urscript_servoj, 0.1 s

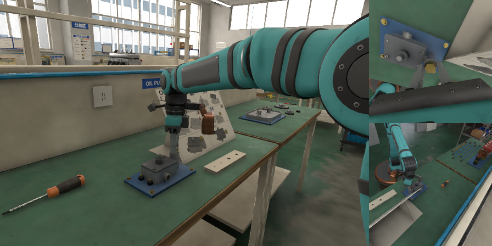R joints 30 15 87 0 78 123, 709 -368 89, 0 0 -100, 46 -89 0, 32. Camera 289 212 390, 53 -80 -28, -83 -56 4
servoj([0.5165, 0.2592, 1.5153, -0.0003, 1.3667, 2.1477])
rq_move(181)

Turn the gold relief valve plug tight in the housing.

servoj([0.5184, 0.2563, 1.5186, 0.0065, 1.3627, 1.8391])
